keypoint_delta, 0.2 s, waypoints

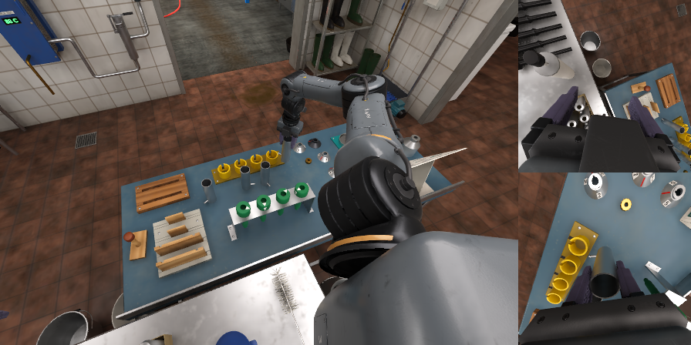R 126 735 704, 0 100 -1, 87 0 -48, 43. L -503 511 -10, -38 91 19, 20 -12 97, 94. Base. Head -83 54. Camera 936, 0 80 59, 100 0 0

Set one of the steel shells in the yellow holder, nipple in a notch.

R490501510516500499484500504 L500500500 B500500500
